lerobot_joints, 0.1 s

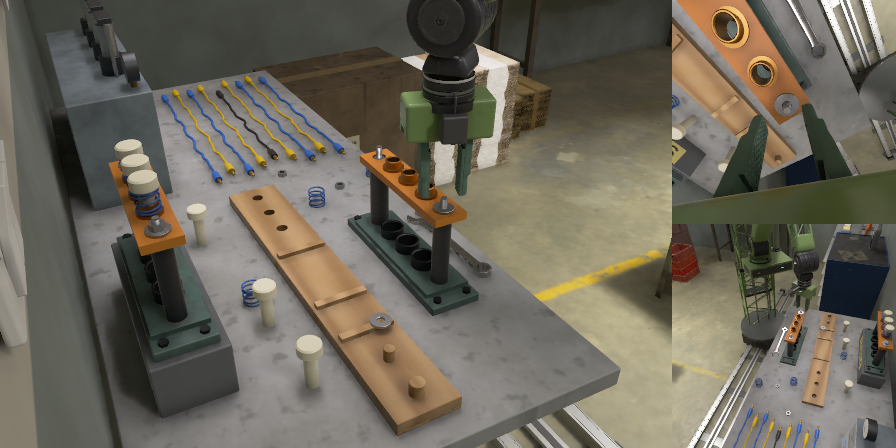R joints 5 36 109 0 35 -121, 805 -69 172, 0 0 -100, -90 -43 0, 40. Torso joints 688. Base. Camera 660 679 600, 32 -79 -53, -94 -35 -4
{"j1.pos": 5.2, "j2.pos": 35.8, "j3.pos": 108.5, "j4.pos": 0.0, "j5.pos": 35.5, "j6.pos": -121.0, "grip.pos": 38, "t1.pos": 687.9, "forward.pos": 0.0, "left.pos": 0.0, "turn_left.pos": 0.0}

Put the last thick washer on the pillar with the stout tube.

{"j1.pos": 3.3, "j2.pos": 35.6, "j3.pos": 106.7, "j4.pos": -0.1, "j5.pos": 37.6, "j6.pos": -118.9, "grip.pos": 38, "t1.pos": 687.7, "forward.pos": -0.1, "left.pos": 0.0, "turn_left.pos": 0.0}
